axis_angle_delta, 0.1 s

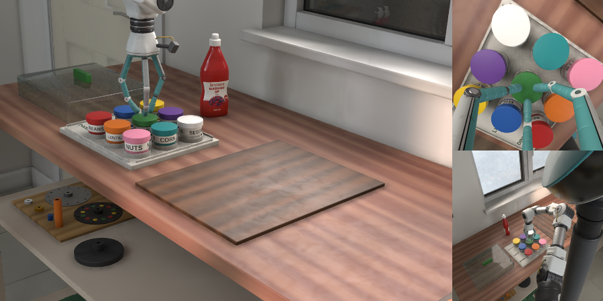R 187 -758 1020, 0 0 -100, -75 66 0, 24, tips 0 -18 200, 16 9 199, -16 9 200. Base. Camera -1517 -1104 1603, 93 7 -37, 9 -100 2

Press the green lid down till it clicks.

position: -0.1 0.0 -0.5; rotation: -0.44 -0.89 -0.09 0.3; gripper: 2.4; thumb: 0.0 0.0 0.0; index: 0.0 0.0 0.0; middle: 0.0 0.0 0.0
base: 0.0 0.0 0.0
